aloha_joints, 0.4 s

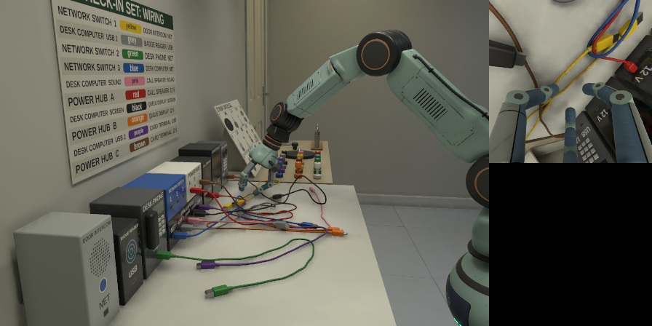R joints 32 29 87 39 36 -61, 571 -281 30, 47 3 -88, 88 2 47, 44, tips 0 -29 146, 26 15 147, -26 15 147. Torso joints 115. Base. Camera 354 903 381, 18 -96 -22, -98 -19 -1
[0.564, 0.501, 1.524, 0.682, 0.625, -1.061, 0.31, 0.000, -0.029, 0.146, 0.026, 0.015, 0.147, -0.026, 0.015, 0.147, 0.115, 0.000, 0.000, 0.000]

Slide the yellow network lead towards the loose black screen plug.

[0.576, 0.518, 1.492, 0.660, 0.651, -1.056, 0.33, 0.000, -0.034, 0.148, 0.026, 0.015, 0.147, -0.026, 0.016, 0.147, 0.115, 0.000, 0.000, 0.000]
